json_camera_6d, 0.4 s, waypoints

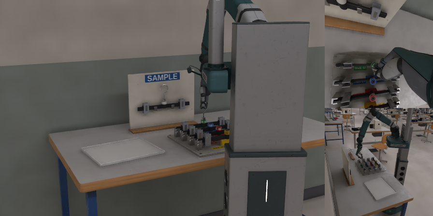R 199 -8 1953, -14 91 -38, 20 40 89, 0, tips 13 42 123, 21 47 124, 5 49 124. Base. Camera 593, -1 -97 -23
{"arm": {"position": [0.199, -0.008, 1.953], "rotation": [-0.970, -0.044, 0.239, 0.202, 0.402, 0.893], "gripper": 0.000, "thumb": [0.013, 0.042, 0.123], "index": [0.021, 0.047, 0.124], "middle": [0.005, 0.049, 0.124]}, "base": [0.000, 0.000, 0.000]}

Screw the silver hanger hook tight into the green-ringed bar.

{"arm": {"position": [0.202, -0.008, 1.955], "rotation": [-0.994, 0.038, -0.100, -0.076, 0.406, 0.911], "gripper": 0.036, "thumb": [0.015, 0.021, 0.124], "index": [0.021, 0.072, 0.126], "middle": [0.004, 0.074, 0.126]}, "base": [0.000, 0.000, 0.001]}
